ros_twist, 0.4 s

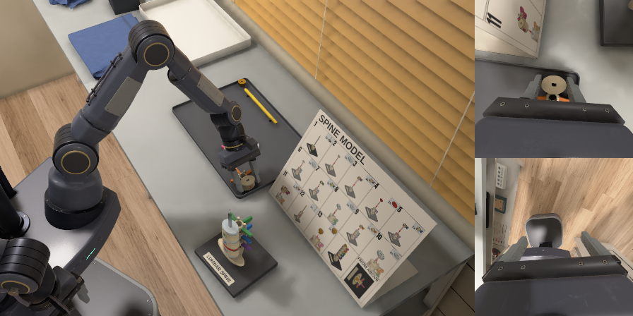R 370 -151 1043, 0 0 -100, 0 -100 0, 110. L 404 485 801, 46 -20 -86, -40 -92 0, 50. Base. Camera 866 -298 1981, -35 55 -76, 85 53 -1

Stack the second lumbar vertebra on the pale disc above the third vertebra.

right_twist: {linear: {x: 0.000, y: 0.000, z: 0.000}, angular: {x: 0.00, y: 0.00, z: 0.00}}
right_gripper: {position: 0.110}
left_twist: {linear: {x: 0.000, y: 0.000, z: 0.000}, angular: {x: 0.00, y: 0.00, z: 0.00}}
left_gripper: {position: 0.040}
cmd_vel: {linear: {x: 0.000, y: 0.000}, angular: {z: 0.000}}
